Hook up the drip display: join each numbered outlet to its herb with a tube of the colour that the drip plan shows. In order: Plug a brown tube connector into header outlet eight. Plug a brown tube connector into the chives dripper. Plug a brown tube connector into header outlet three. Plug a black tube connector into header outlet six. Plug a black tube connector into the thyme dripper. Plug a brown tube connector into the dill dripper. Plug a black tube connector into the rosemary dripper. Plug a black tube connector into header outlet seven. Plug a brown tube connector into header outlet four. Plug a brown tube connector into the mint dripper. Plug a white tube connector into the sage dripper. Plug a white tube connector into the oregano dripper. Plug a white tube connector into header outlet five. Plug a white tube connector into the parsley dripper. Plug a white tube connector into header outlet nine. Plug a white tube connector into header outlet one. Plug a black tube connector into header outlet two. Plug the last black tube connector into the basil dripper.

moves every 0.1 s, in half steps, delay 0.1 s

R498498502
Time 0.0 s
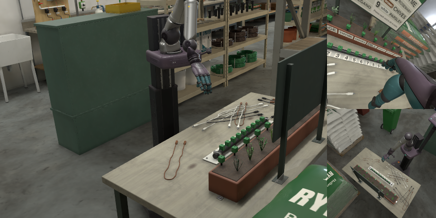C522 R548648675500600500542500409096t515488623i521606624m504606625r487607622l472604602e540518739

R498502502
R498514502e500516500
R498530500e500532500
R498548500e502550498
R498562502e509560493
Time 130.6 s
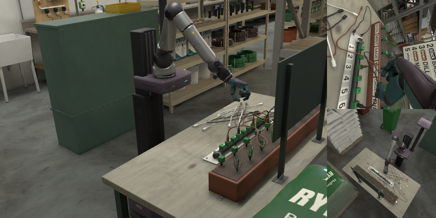C522 R598666666511589455598499521006t518531606i518562608m507543575r490540566l479539559e514551705

R555510557542528505500
R557510559544528504500
R557512561544526504500
R557514561544526502500
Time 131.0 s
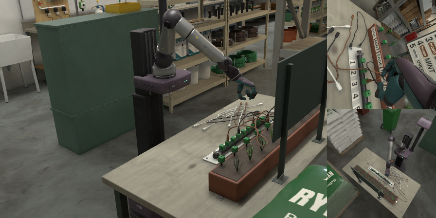C522 R609669677502598480600499503006t518531606i518562608m507543575r490540566l479539559e512562691

R557516559544526500500
R557516559542526497500
R557516561543526495500
R555516561543526495500
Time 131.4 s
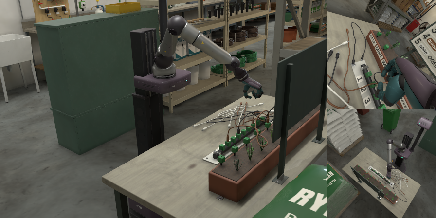C522 R617671686501600501600499490006t518531606i518562608m507543575r490540566l479539559e517567687

R555514559543526494500
R557514559543526492500
R561516563541528489500
R564518570537530489500
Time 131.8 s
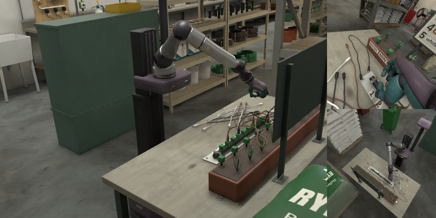C522 R627674697506597524597500475006t518531606i518562608m507543575r490540566l479539559e523573685

R572522580529536490500
R579524587521538494500
R583520589510540495500
R581516583504538496500
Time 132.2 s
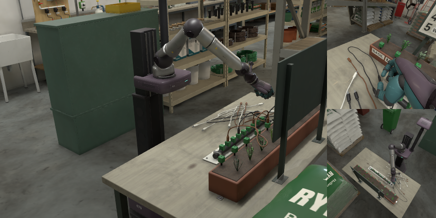C522 R640678710516591538590502457006t518531606i518562608m507543575r490540566l479539559e537572693

R578514581498538496500
R578518579498538498500
R580522581496538498500
R581538583498538498500
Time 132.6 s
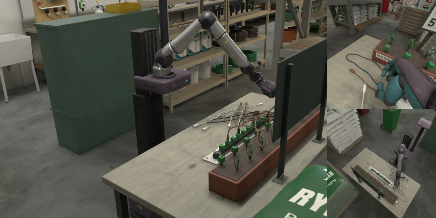C522 R653682723525590535579502439006t518531606i518562608m507543575r490540566l479539559e558568724

R579554585496534498500
R572568578496526498500
R562574569496518500500
R548570554498510500500
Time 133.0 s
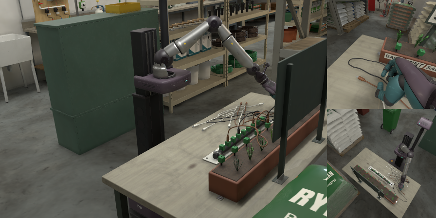C522 R667691736531590529567501426006t518531606i518562608m507543575r490540566l479539559e571579755

R537562541
R522540526
hold
R502506504
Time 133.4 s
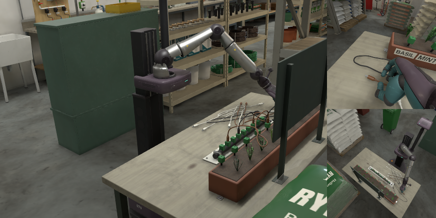C522 R673700742532591528565500424006t518531606i518562608m507543575r490540566l479539559e576592767

hold
hold
hold
R514512503500504500500
R528526506500506500500
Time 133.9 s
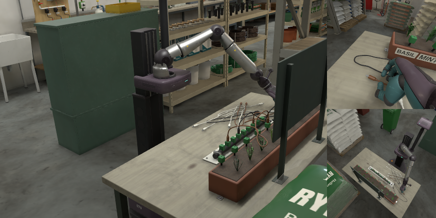C522 R673701742532591527565500424006t518531606i518562608m507543575r490540566l479539559e577593768

R537538511500508500500
R537538511
R527536508500506498500
R518532505
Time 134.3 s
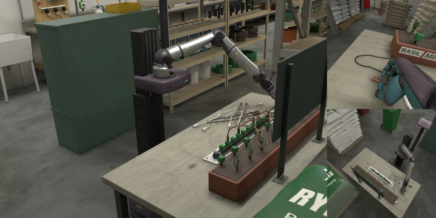C522 R679706744533591526562500422006t518531606i518562608m507543575r490540566l479539559e579602771

R508530503
R504524502
R500522500
R498516500
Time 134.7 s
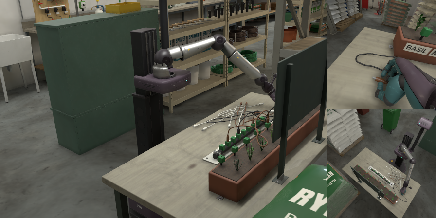C522 R681712744534591526561500421006t518531606i518562608m507543575r490540566l479539559e580609772

hold
hold
R498502500
hold
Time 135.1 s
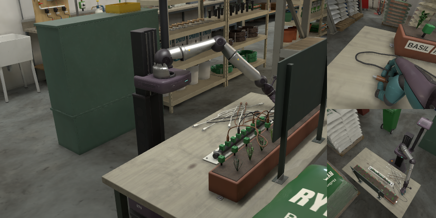C522 R681714744534590526561500421006t518531606i518562608m507543575r490540566l479539559e580611772

Ri499500500
hold
R496500500
R496496500
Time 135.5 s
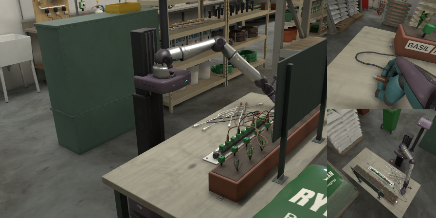C522 R682714744534590526561500421006t518532606i518562607m507543575r490540566l479539559e580611772

hold
hold
Ri500500501
hold
hold
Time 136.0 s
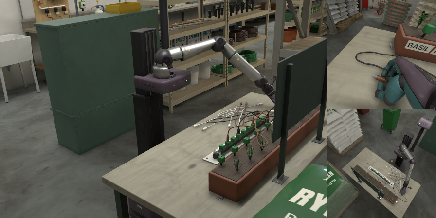C522 R681714744534591526561500421006t518532606i518563608m507543575r490540566l479539559e580611772

R498496500
hold
hold
R498496500i500500499
hold
R498494500
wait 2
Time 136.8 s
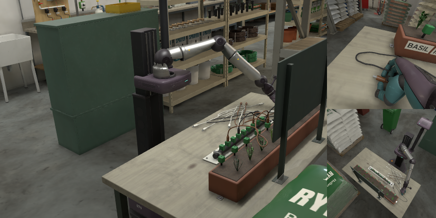C522 R681713744534590526561500421006t518531606i518562608m507543575r490540566l479539559e580610772

hold
Rt500505500i501495500
hold
hold
Rt500498500i499500500
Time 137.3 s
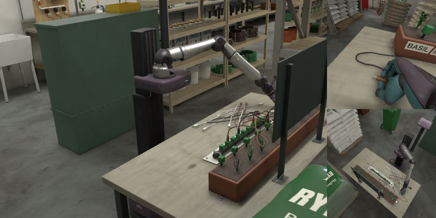C522 R681713744534590526561500421002t518535606i519559608m507543575r490540566l479539559e580610772

Rt501504497i501494497m500500498r500500499l500500499
Rt501511493i502488493m500500497r500500497l500500497
Rt502517490i504484490m500500497l501500497
Ri503485490m500500497r500500497
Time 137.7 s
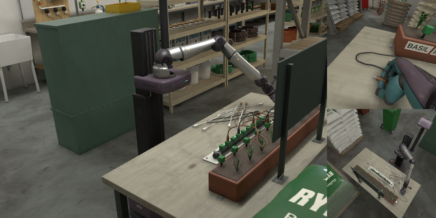C522 R681713744534590526561500421000t518535606i518558607m507543573r490540565l478539558e580610772

Rt501515491i503485491m500500497r500500497l501501498
Rt500511494i502489494m500500497l501500498
Rt500507497i501492496m500500497r500500497l500500498
Rm500500497r500500497l500500498
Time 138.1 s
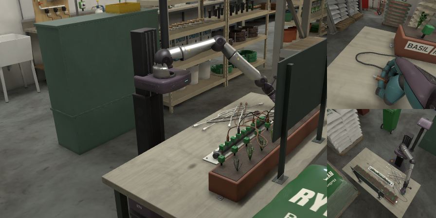C522 R681713744534590526561500421000t518536606i519558608m507543569r490540561l479540555e580610772

Rm500500497l500500498
R496488500m500500497r500501497l500501498
R496472500
R496448498m500501498l500501499
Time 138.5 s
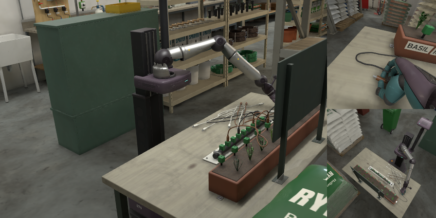C522 R681712744534590526561500421000t518536606i518558608m507543565r490540558l479540552e580609772

R494426496m500501498r499501499l500501499
R487402489500496500500
R476384480500492500500
R466370469500486500500r500502499
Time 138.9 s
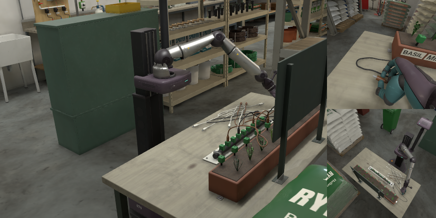C522 R681703744534590526561500421000t518536606i518558608m507544563r490541556l478542551e578601771

R461366463500480500500m500501500
R453368456500474502500t500509495i502490494
R446374449500470502500t500511494i502488493
R435388438500466500500t501512493i503487492
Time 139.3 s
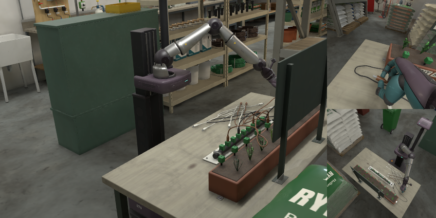C522 R675682738531591529568500427001t518536606i519558608m507545563r490543556l478542551e572580759

R426404426502464500500t501514492i503485491
R415424415502464500500t502516490i504484489
R408442404502464500500t501517490i504483489
R404458400498462500500i504483488
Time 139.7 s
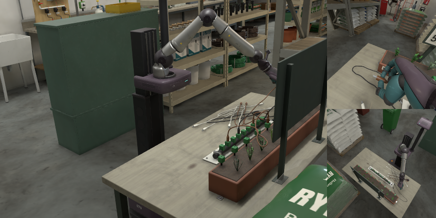C522 R664666728525591534580500441001t518536606i518558608m507545563r490543556l478542551e559565732

R402468398494462501500
R402474398488462505500
R404478400481464508500
R407482406473466510500
